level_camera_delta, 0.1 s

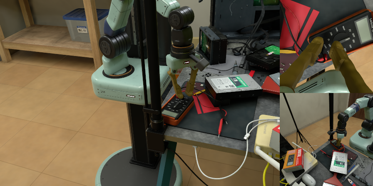R 95 479 761, 2 100 -7, -95 0 -30, 13. Camera 541, -4 53 85, 100 8 0

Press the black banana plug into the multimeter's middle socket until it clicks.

R495477487491500498509
